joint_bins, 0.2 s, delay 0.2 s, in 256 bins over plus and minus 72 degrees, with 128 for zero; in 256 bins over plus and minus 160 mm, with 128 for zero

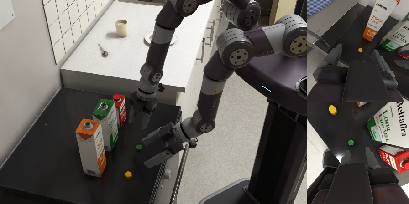R joints 3 37 50 76 -6 2 -26, 495 -210 116, 28 -2 -96, 47 -87 15, 47. L joints -24 53 35 86 0 -49 0, 553 -28 152, 75 -33 -57, -40 -91 0, 94. Torso joints 904. Camera 957 729 1092, -38 -67 -64, -87 50 -1

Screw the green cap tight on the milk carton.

126 143 119 115 127 146 94 131 128 128 128 128 128 128 128 254 128
